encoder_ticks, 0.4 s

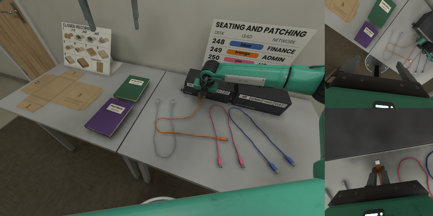R joints 90 48 -105 96 -107 72 -100, 656 -299 53, 23 -11 -97, -45 -89 -1, 13. L joints 112 20 -74 81 -72 115 -113, 573 70 453, 0 0 -100, 0 -100 0, 110. Torso joints 544. Base. Camera 133 -11 583, 66 -8 -75, -12 -99 0
3074,2590,856,3145,835,2863,909,13,3317,2277,1206,2966,1227,3361,767,110,544,0,0,2048

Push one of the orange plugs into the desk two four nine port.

3073,2581,858,3109,841,2863,887,0,3317,2277,1206,2966,1227,3361,768,110,544,0,0,2048
